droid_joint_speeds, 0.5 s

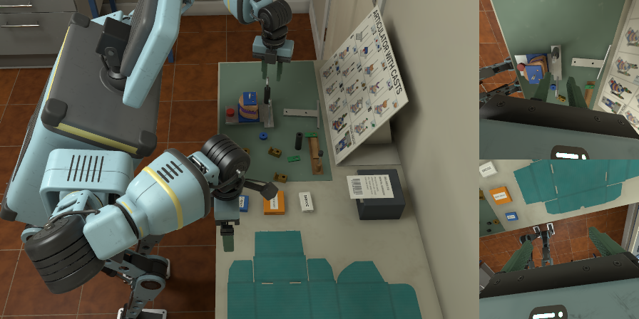R joints 25 127 28 119 131 -87 40, 375 -327 278, 0 0 -100, 0 -100 0, 110. L joints 139 51 -99 104 -76 91 -53, 507 264 151, -1 -4 -100, 97 -26 0, 32. Torso joints 345. Base. Camera 397 -911 1206, 0 63 -78, 100 -2 -1

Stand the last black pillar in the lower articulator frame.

[0.00, 0.00, 0.00, 0.00, 0.00, 0.00, 0.00, 0.00, -0.12, -0.71, 0.02, -0.53, -0.04, -0.06, 0.17, 0.71, 0.001, 0.000, 0.000, 0.000]
